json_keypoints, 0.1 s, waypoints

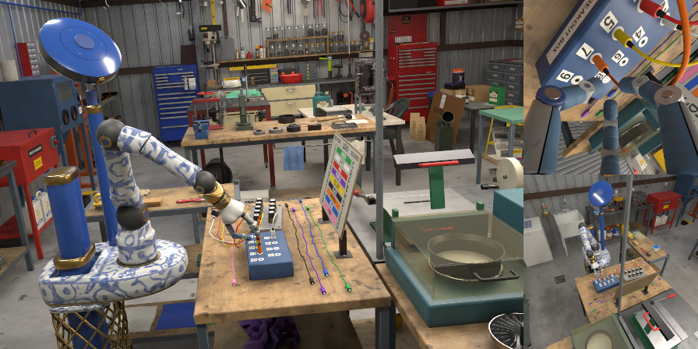R 480 -115 1040, 56 15 -81, 77 25 58, 22, tips 0 -19 147, 17 10 147, -17 9 147. Base. Camera 471 -1662 1685, 3 96 -27, 100 -6 -7
{"arm": {"points": [412.5, -133.9, 1137.3, 463.7, -120.8, 1027.5, 496.5, -110.1, 1052.2], "thumb": [0.0, -18.6, 146.9], "index": [17.0, 9.9, 147.1], "middle": [-16.9, 9.5, 147.1]}, "base": [0.0, 0.0, 0.000]}

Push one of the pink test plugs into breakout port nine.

{"arm": {"points": [383.7, -124.4, 1183.4, 428.8, -132.2, 1070.6, 459.8, -111.2, 1089.2], "thumb": [0.0, -18.5, 146.8], "index": [16.9, 9.5, 146.5], "middle": [-16.3, 9.0, 147.3]}, "base": [-0.1, -0.2, -0.001]}
